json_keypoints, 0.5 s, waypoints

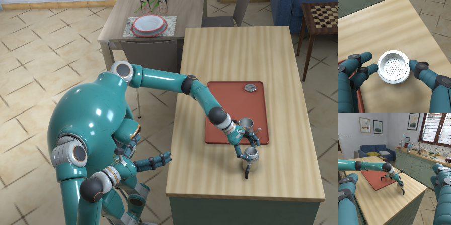R 363 -231 454, 47 88 -7, 88 -46 14, 126, tips 0 -75 146, 12 74 147, -12 74 147. L 648 115 103, 63 -3 -77, -21 -97 -13, 58, tips 0 33 145, 12 -47 147, -12 -37 147. Base. Camera 750 -956 1415, -28 65 -70, 95 31 -9
{"right": {"points": [306.1, -336.3, 462.1, 298.7, -197.2, 443.6, 426.9, -264.4, 463.7], "thumb": [0.0, -74.9, 145.6], "index": [11.5, 73.6, 146.7], "middle": [-11.5, 73.6, 146.7]}, "left": {"points": [571.6, 119.0, 195.6, 639.6, 77.1, 97.9, 655.7, 152.7, 107.8], "thumb": [0.0, 33.3, 145.4], "index": [11.5, -46.8, 146.5], "middle": [-11.5, -36.7, 147.0]}, "base": [0.0, 0.0, 0.000]}

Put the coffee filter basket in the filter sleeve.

{"right": {"points": [305.9, -336.3, 462.4, 298.5, -197.2, 443.9, 426.7, -264.4, 464.0]}, "left": {"points": [571.5, 119.0, 186.8, 641.1, 84.3, 90.1, 654.1, 145.6, 98.1], "thumb": [0.0, 22.7, 143.7], "index": [11.5, -46.4, 146.5], "middle": [-11.5, -18.9, 143.9]}, "base": [-0.1, 0.1, 0.000]}
